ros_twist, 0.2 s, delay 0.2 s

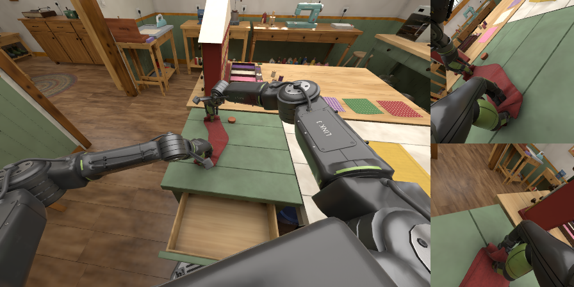R 694 -183 816, -3 0 -100, 99 10 -3, 12, tips 14 22 124, 21 47 124, 4 50 126, -12 47 122, -28 50 110. L 431 -84 816, 3 -4 -100, -66 75 -5, 20, tips 15 -34 124, 21 -72 125, 4 -66 124, -13 -48 122, -27 -49 109. Base. Head -18 49. Camera 96 -24 1306, 63 -20 -75, -30 -95 0

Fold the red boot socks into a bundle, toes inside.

right_twist: {linear: {x: -0.010, y: -0.001, z: -0.001}, angular: {x: 0.00, y: 0.00, z: 0.00}}
right_gripper: {position: 0.000}
right_thumb: {thumb_x: 0.016, thumb_y: 0.125, thumb_z: -0.071}
right_index: {index_x: -0.011, index_y: -0.070, index_z: -0.042}
right_middle: {middle_x: 0.005, middle_y: -0.040, middle_z: -0.018}
right_ring: {ring_x: 0.000, ring_y: 0.000, ring_z: 0.000}
right_little: {little_x: 0.000, little_y: 0.000, little_z: 0.000}
left_twist: {linear: {x: 0.006, y: -0.006, z: 0.001}, angular: {x: 0.00, y: 0.00, z: 0.00}}
left_gripper: {position: 0.016}
left_thumb: {thumb_x: 0.000, thumb_y: -0.007, thumb_z: 0.001}
left_index: {index_x: 0.000, index_y: 0.000, index_z: 0.000}
left_middle: {middle_x: 0.000, middle_y: 0.000, middle_z: 0.000}
left_ring: {ring_x: 0.000, ring_y: 0.000, ring_z: 0.000}
left_little: {little_x: 0.000, little_y: 0.000, little_z: 0.000}
cmd_vel: {linear: {x: 0.000, y: 0.000}, angular: {z: 0.00}}
head: {pan: 0.00, tilt: 0.00}
